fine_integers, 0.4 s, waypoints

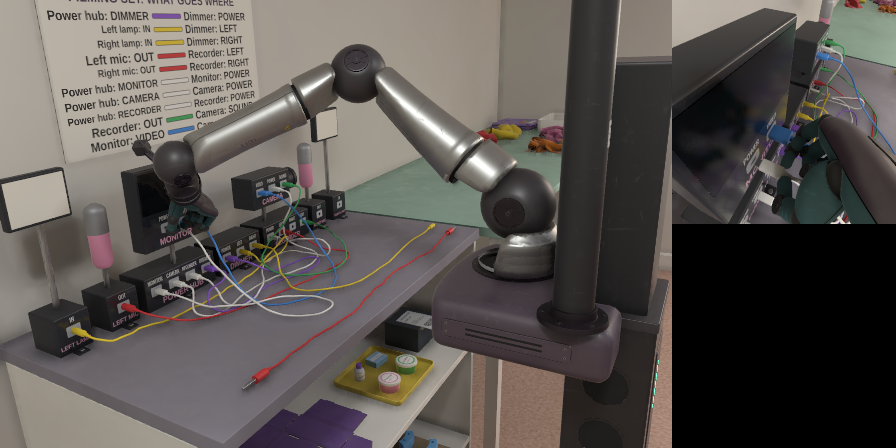R 715 128 161, 51 7 -86, 9 -100 -3, 2, tips 15 34 106, 19 57 108, 6 45 63, -10 43 56, -22 42 51. Base. Camera -188 905 519, 53 -80 -30, -84 -54 -5
71457,12768,16051,-29764,-1285,-8237,184,1461,3412,10644,1935,5691,10785,649,4502,6282,-977,4268,5577,-2194,4176,5088,0,0,0

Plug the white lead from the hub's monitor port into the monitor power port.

71972,12756,16049,-29734,-1307,-8218,0,1533,4020,10278,2020,5026,10406,651,4478,6328,-993,4215,5619,-2139,4122,5172,23,0,-4
